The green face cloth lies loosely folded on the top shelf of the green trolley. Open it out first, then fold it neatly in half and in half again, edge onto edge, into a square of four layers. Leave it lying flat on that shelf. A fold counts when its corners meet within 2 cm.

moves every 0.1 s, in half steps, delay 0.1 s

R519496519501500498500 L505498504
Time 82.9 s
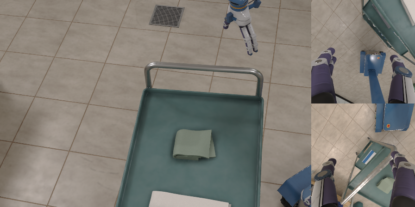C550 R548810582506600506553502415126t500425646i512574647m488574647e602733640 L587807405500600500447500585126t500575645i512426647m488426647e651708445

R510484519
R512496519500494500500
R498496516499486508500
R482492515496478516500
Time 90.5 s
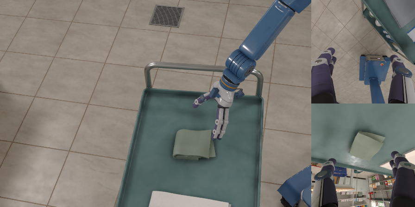C550 R516836515455587479542499409126t500425646i512574647m488574647e602736565 L586857405500600500447500585126t500575645i512426647m488426647e651760445

R496506501504500495500t500512500i500488500m500488500 L505498504
R492506499503500492500t500511499i500489499m500489499
R492506499503500492500t500508499i500490499m500490499
R492506499502500494500t500506500i500489500m500489500
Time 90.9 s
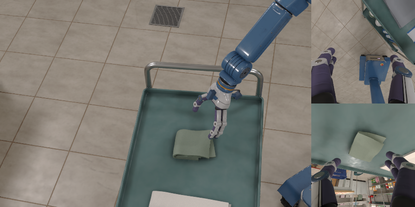C550 R514837514459589480542499409106t500438645i512560647m488560647e600738563 L586857405500600500447500585126t500575645i512426647m488426647e651760445

R494506498502500494500t500506500i500488500m500488500
R494506498504500495500t500506500i500488500m500488500
R494506500505500493500t500507500i500488500m500488500
R492506499503500492500t500508500i500488500m500488500
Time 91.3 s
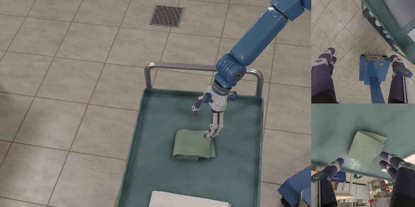C550 R512839513463591482542500409084t500446646i512546646m488546646e598741561 L586857405500600500447500585126t500575645i512426647m488426647e651760445

R494506498502500494500t500509500i500488500m500488500
R494506500502500494500t500509500i500488500m500488500
R494504500503500492500t500509500i500495500m500495500
R492506499503500492500t500509500i500495500m500495500
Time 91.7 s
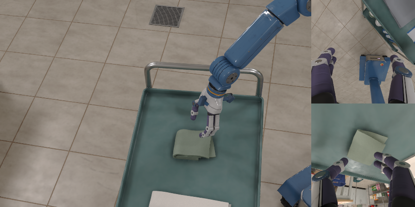C550 R510840512468593484543499410059t500456646i512532647m488532647e595744559 L586857405500600500447500585126t500575645i512426647m488426647e651760445

R494506498502500494500t500512500i500496500m500496500
R494506498502500494500t500501500i500499500m500499500
R494504498504500495500t500509498i500491498m500491498
R494504500505500493500t500505500i500499500m500499500
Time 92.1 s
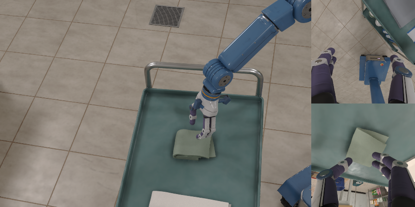C550 R508842511473595486543498410047t500465646i512529647m488529647e592748557 L586857405500600500447500585126t500575645i512426647m488426647e651760445

R494506500503500492500
R494506500502500494500t500506499i500497500m500497500
R494506500502502494500t500501500i500501500m500501500
R494504498503502492500
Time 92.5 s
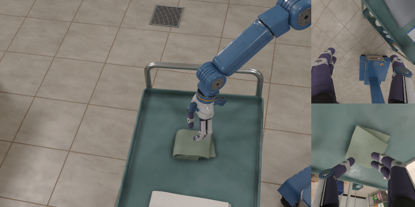C550 R506844510478597488543498410036t500472645i512525646m488525646e589753554 L586857405500600500447500585126t500575645i512426647m488426647e651760445

R496506499505500493500
R496506499504500495500
R496506501502500494500
R496506501503500492500
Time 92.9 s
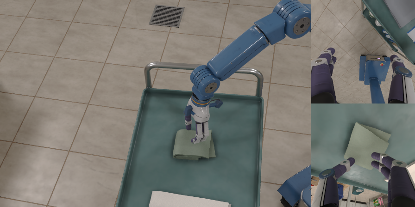C550 R504845509483598491542499409039t500471645i512527646m488527646e587759552 L586857405500600500447500585126t500575645i512426647m488426647e651760445

R497508501503500492500
R504512501503500492500
R507516505503500492500
R511524506502500494500
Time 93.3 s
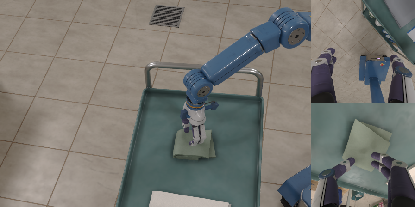C550 R502847508489599492543498410039t500471645i512527646m488527646e583766549 L586857405500600500447500585126t500575645i512426647m488426647e651760445

R514536509
R516538510
R516530510
R523520513504502495500
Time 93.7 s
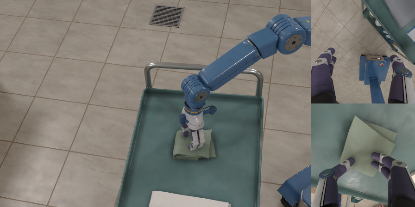C550 R502853508491599493543498410039t500471645i512527646m488527646e582771548 L586857405500600500447500585126t500575645i512426647m488426647e651760445

R528514516507504492500
R531512520508506490500i500501501
R535512521508508490500t500499501
R538510524509510488500m500501501
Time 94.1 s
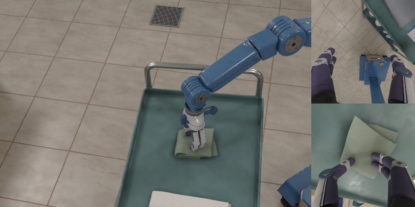C550 R504854510494600496540499408039t500472645i512527646m488528646e581773548 L586857405500600500447500585126t500575645i512426647m488426647e651760445

R540510525507512488500t500498501i500502501
R538510524505516491500i500502500
R535506526504518495500t500498500
R535504526501520496500
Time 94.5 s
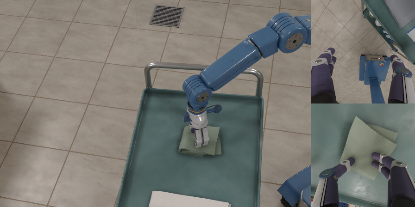C550 R508854513499600500531500405039t500471646i512528647m488528647e582770548 L586857405500600500447500585126t500575645i512426647m488426647e651760445

R537506526501522498500m500501500
R535504526501522498500
R532502524500524500500
R532502524500526500500
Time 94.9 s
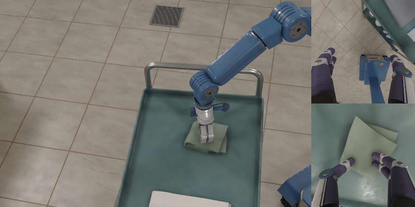C550 R514854517499600500515500401040t500471645i512528646m488528647e584762551 L586857405500600500447500585126t500575645i512426647m488426647e651760445

R532502524501528498500
R530502523501530498500
R530504523500530500500
R532504524502530501500
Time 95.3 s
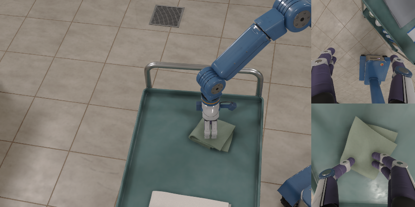C550 R520854521499600500495500400040t500471645i512528646m488528647e587756555 L586857405500600500447500585126t500575645i512426647m488426647e651760445

R530502523503530499500t500497501
R530502523501530498500
R528504523500530500500i500500501m500499500
R526502522500530500500
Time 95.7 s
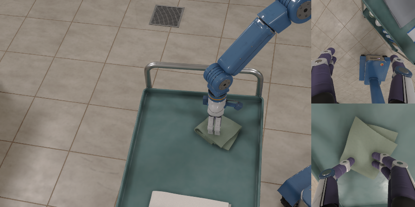C550 R526854525499600500474500404041t500471646i512528646m488528647e589751559 L586857405500600500447500585126t500575645i512426647m488426647e651760445

R525502520501528498500
R525504520501526498500t500498500
R523504519501524498500
R520502516500522500500i500501500
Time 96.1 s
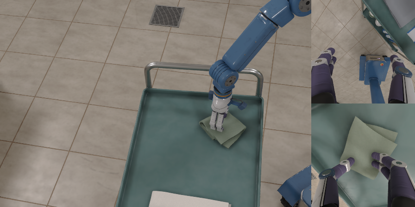C550 R530854528499600500455499411040t500471645i512528647m488528647e591747562 L586857405500600500447500585126t500575645i512426647m488426647e651760445

R518502515500518500500
R513494511
R506482506503504499500
R504468506
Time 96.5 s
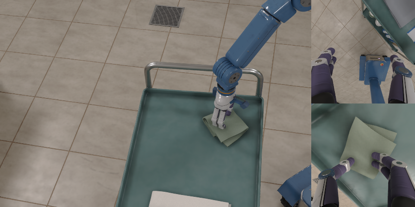C550 R532853530499600500447499415041t500470645i512528647m488528647e593745565 L586857405500600500447500585126t500575645i512426647m488426647e651760445

R503458503
R503456503t500501500
R503462503i500500499
R503476503
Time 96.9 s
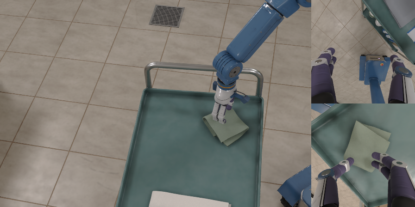C550 R532845530500600501446500416041t500470646i512528647m488528647e595742566 L586857405500600500447500585126t500575645i512426647m488426647e651760445

R503492503t500501500
hold
hold
R504500501500494500500t500499500i500501501m500502500
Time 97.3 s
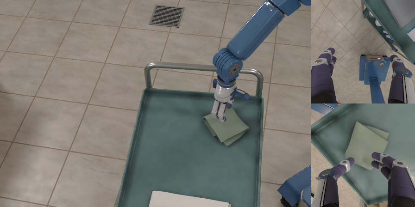C550 R532843530500600501446500416040t500471646i512528646m488528647e596741566 L586857405500600500447500585126t500575645i512426647m488426647e651760445

R507502498502486501500
R508504495504478501500
R509504493504472501500
R510506489506468502500
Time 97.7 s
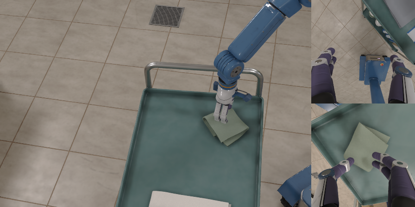C550 R533844528499600502457502410043t500470646i512529647m488529647e597741565 L586857405500600500447500585126t500575645i512426647m488426647e651760445

R510508489506464502500
R512508490506464500500
R513506488506464500500
R511506487506462500500
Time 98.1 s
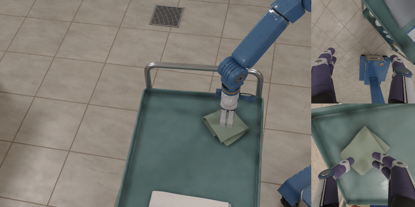C550 R535846525498600506482506402043t500470646i512529647m488529647e598741560 L586857405500600500447500585126t500575645i512426647m488426647e651760445

R511506487506462500500
R510506489506464500500
R512508490506464500500
R513508488507464498500
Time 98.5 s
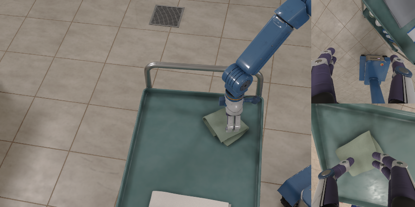C550 R537848522495599510510510401043t500470646i512529647m488529647e600742554 L586857405500600500447500585126t500575645i512426647m488426647e651760445

R511506487507464498500
R509504488505468498500
R510504491504472499500
R508504495504478499500
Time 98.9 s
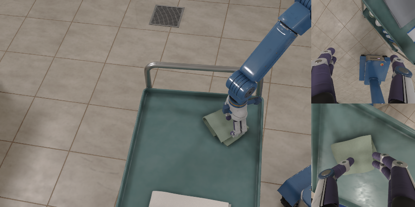C550 R538850519494599513535515407043t500470646i512529647m488529647e601742549 L586857405500600500447500585126t500575645i512426647m488426647e651760445

R505504498503486499500
R504514499
R504528501500498500500
R503530503
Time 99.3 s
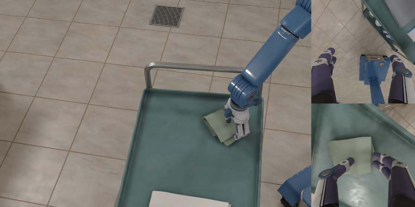C550 R539853518493599515543516411043t500470646i512529647m488529647e602743546 L586857405500600500447500585126t500575645i512426647m488426647e651760445

R503522503
R504512501
Ri500501500
hold
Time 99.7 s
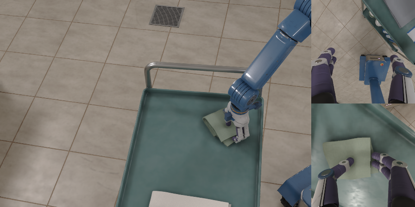C550 R539856518493599514543516411042t500469646i512528646m488528646e600746545 L587857405500600500447500585126t500575645i512426647m488426647e651760445

Ri500502500
Ri500501500m500501500
R501504504t500504499i500498500m500498500
R500504506t500508498i500495499m500495499
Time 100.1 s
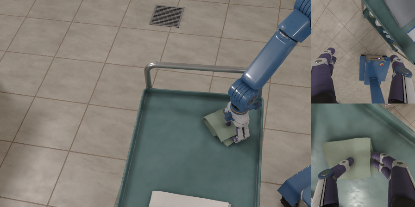C550 R539856518493599514543516411042t500469645i512528646m488528646e600746545 L586857405500600500447500585126t500575645i512426647m488426647e651760445

R499504508t500509498i500494499m500494499
R501502509498500499500t500508498i500495499m500495499
R501498509487500495500t500507499i500495500m500496500
R498496510476500489500m500496500
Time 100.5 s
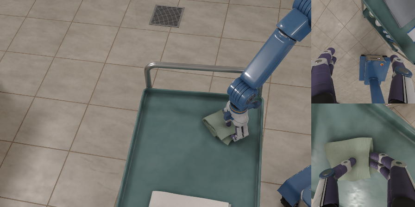C550 R539856519493599513543515411031t500475644i512524645m488523645e600745546 L586857405500600500447500585126t500575645i512426647m488426647e651760445

R498494512471500485500t500506500i500495500m500496500
R497496514469500485500t500506499i500495499m500496499
R497496514469500485500t500505499i500495499m500496499
R495498513471500485500t500505499i500495499
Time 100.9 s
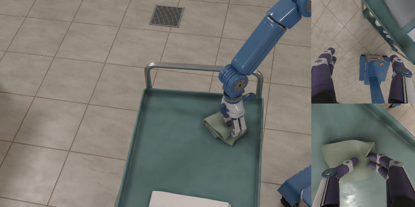C550 R538855521503600492544492411022t500481643i512519645m488519645e595745558 L586857405500600500447500585126t500575645i512426647m488426647e651760445

R497500514482502491500m500497500
R498500510t500503500i500497500m500497500
R502500507i500497500m500497500
R502500507t500501501i500497500m500497500
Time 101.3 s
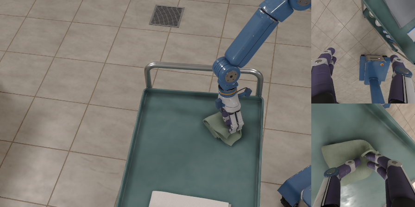C550 R537855522508598482543480412012t500486642i512515645m488516645e591746567 L586857405500600500447500585126t500575645i512426647m488426647e651760445

R499500508m500497500
R499502508t500501501i500497500m500497500
Rt500501500m500496499
R502500505t500501500i500496499
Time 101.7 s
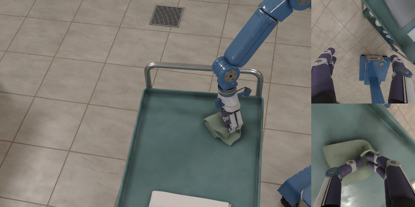C550 R537855523508598482543480412009t500489642i512514645m488515645e591746568 L586857405500600500447500585126t500575645i512426647m488426647e651760445

Rm500495499
hold
Rt500501500
hold
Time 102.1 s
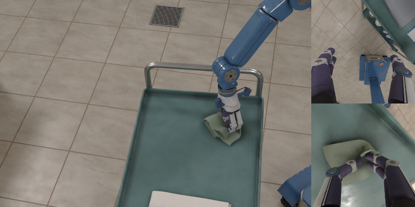C550 R537855523508598482543480412007t500489642i512512645m488513645e591746568 L586857405500600500447500585126t500575645i512426647m488426647e651760445

Ri500497499
Rt500501500
hold
hold
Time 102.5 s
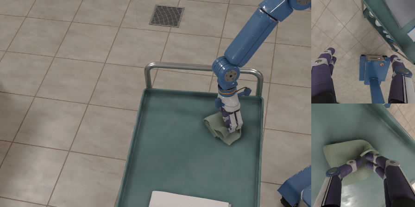C550 R537855523508598482543480412006t500489642i512512645m488513645e591746568 L586857405500600500447500585126t500575645i512426647m488426647e651760445

R502490501503500503500t500505499i500494498m500494498
R505476493506498506500m500493498
R505462485510498512500t500505499i500494499m500493498
R507450479514498516500t500505498i500494498m500494498
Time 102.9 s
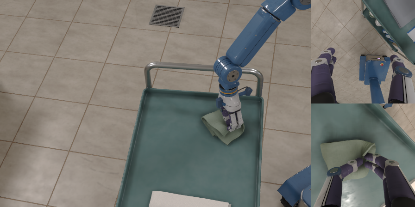C550 R537852521505599485544484412002t500491642i512510645m488510645e593745566 L586857405500600500447500585126t500575645i512426647m488426647e651760445

R508436473516498521500t500506498i500493498
R506428466515498523500
R500424464505502521500
R492424463494504521500m500495499
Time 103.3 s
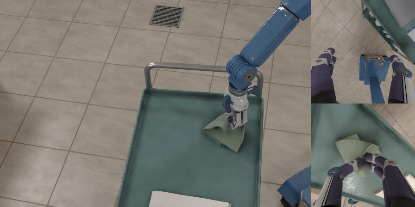C550 R537839515490599496547501412001t500491643i512510645m488509644e604737557 L586857405500600500447500585126t500575645i512426647m488426647e651760445

R488424464490504522500t500507497i500493497
R488424464490504522500
R488420462490504522500i500492497m500494498
R487422459488504521500
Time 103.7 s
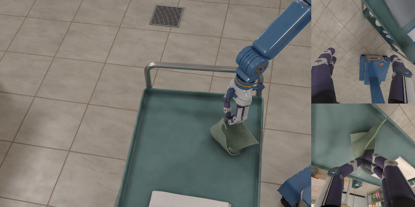C550 R534822506474596490543503410001t500491643i512510645m488508645e614731554 L586857405500600500447500585126t500575645i512426647m488426647e651760445

R490426458489504519500t500508497
R489428454491506520500
R493436449494510517500
R494442445498514512500
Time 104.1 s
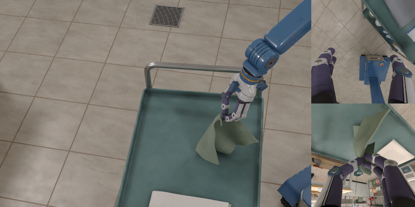C550 R530807496460590485539503408001t500491643i512510645m488508645e622729550 L586857405500600500447500585126t500575645i512426647m488426647e651760445

R497452450498512510500
R498462457499510508500
R499472468500508506500
R500478477499506504500t500509496
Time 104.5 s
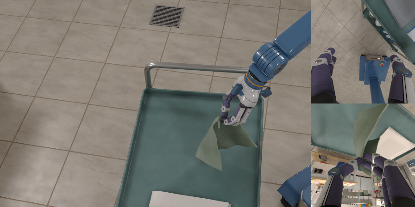C550 R529797486453587489530505405001t500491644i512509645m488508645e626731542 L586857405500600500447500585126t500575645i512426647m488426647e651760445

R502488488
R504494499499500502500
hold
hold
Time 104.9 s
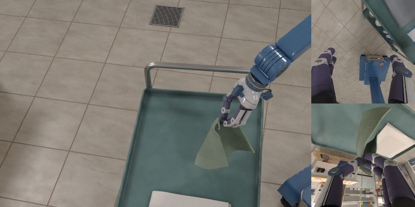C550 R528795483451587490528505404001t500491644i512509645m488508645e625732540 L586857405500600500447500585126t500575645i512426647m488426647e651760445

hold
hold
hold
hold
